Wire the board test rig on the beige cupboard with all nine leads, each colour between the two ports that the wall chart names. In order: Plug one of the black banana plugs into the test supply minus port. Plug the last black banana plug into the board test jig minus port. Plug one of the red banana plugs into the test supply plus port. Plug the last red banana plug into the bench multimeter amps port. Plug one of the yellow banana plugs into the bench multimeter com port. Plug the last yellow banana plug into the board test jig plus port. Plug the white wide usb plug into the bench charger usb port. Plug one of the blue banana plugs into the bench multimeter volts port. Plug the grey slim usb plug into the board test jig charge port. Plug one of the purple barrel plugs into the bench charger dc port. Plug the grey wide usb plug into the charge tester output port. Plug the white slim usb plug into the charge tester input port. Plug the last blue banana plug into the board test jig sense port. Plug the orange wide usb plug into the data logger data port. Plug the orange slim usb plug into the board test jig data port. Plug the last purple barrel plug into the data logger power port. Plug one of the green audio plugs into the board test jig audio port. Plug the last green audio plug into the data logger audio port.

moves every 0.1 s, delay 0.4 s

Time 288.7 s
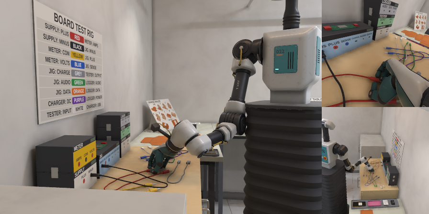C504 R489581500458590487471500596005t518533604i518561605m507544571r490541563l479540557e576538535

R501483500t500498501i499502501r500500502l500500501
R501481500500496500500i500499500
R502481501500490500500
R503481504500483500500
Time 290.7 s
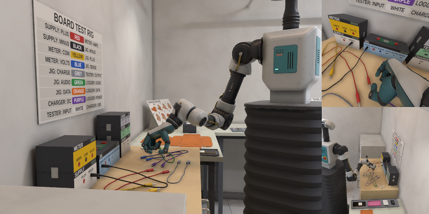C504 R494564506495590457401500511011t517529606i517565608m507544574r490540566l479539559e573537584

R502495501499485500500
R501496500500491500500
hold
R500498499500499500500
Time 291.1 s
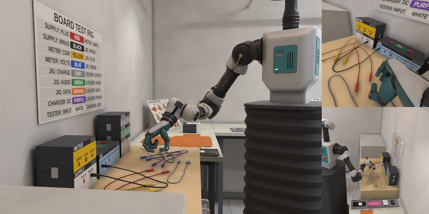C504 R496563507511590458403499474011t517529606i517565608m507544574r490540566l479539559e561524600

hold
hold
hold
B507499500
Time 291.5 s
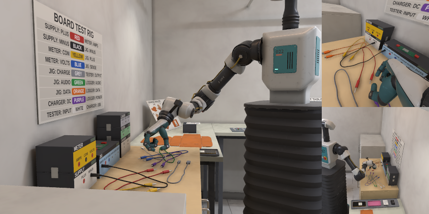C504 R496562508517590460408499461011t517529606i517565608m507544574r490540566l479539559e556517605

B518497500
B529495500
B537494501
B542494501
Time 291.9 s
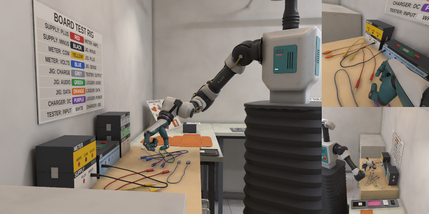C504 R496562508517590459408499461011t517529606i517565608m507544574r490540566l479539559e556517605

R500500498 B542494501
B537495501
B528496501
B515498500
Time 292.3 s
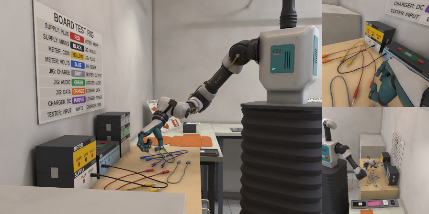C504 R489562501517590459408499461011t517529606i517565608m507544574r490540566l479539559e548518597

hold
hold
hold
hold
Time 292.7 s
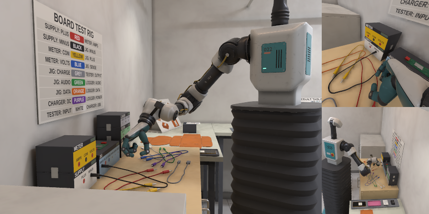C504 R477563489517590460408500460011t517529606i517565608m507544574r490540566l479539559e537517587

hold
hold
hold
hold
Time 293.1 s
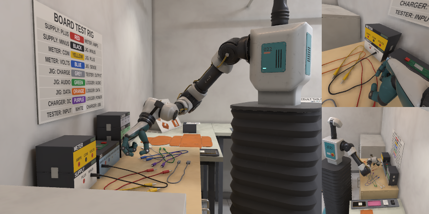C504 R478562490517590459408499460011t517529606i517565608m507544574r490540566l479539559e536517587

hold
R502499500500494500500
R502501501500486500500
R502503502501478500500
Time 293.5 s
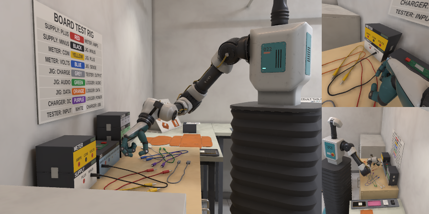C504 R477562489517590460408499460011t517529606i517565608m507544574r490540566l479539559e536517586

R502504503501473500500
R503502503500471500500
R503501503500471500500
R503499502500471500500
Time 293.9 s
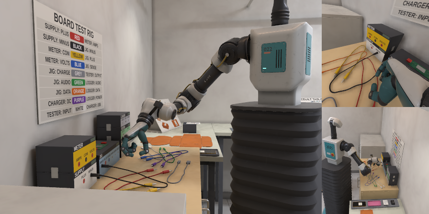C504 R477562489520590461411499454011t517529606i517565608m507544574r490540566l479539559e534515587

R504499502500470500500
R504499502500470500500
R505499502500470500500
R505499502500469500500
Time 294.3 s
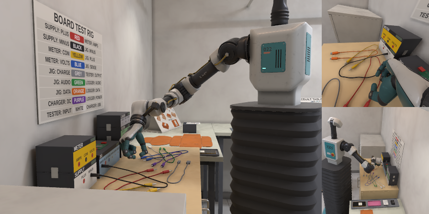C504 R479564491532590471433500426011t517529606i517565608m507544574r490540566l479539559e525506588

R505499503500469500500
R506500503500470500500
R506500503500470500500
R505502503501470500500
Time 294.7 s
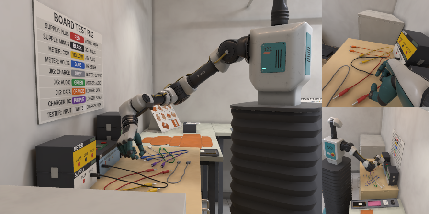C504 R480565493541590485466500406011t517529606i517565608m507544574r490540566l479539559e521507581

R505504503501470500500
R505509502501472500500
R505511502501476500500
R504511502501482500500
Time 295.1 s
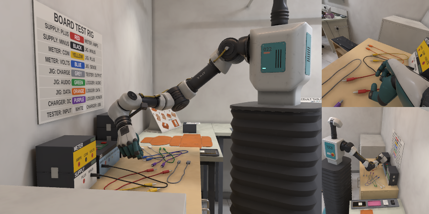C504 R482565495543590501504499400011t517529606i517565608m507544574r490540566l479539559e519514568

R503508502501487500500
hold
R502500500500497501500
hold
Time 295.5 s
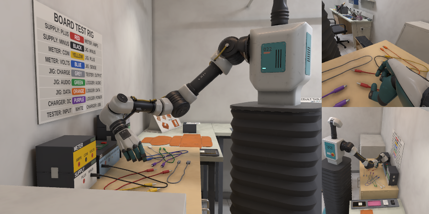C504 R483568496540590517540499408011t517529606i517565608m507544574r490540566l479539559e518519552

hold
hold
hold
hold
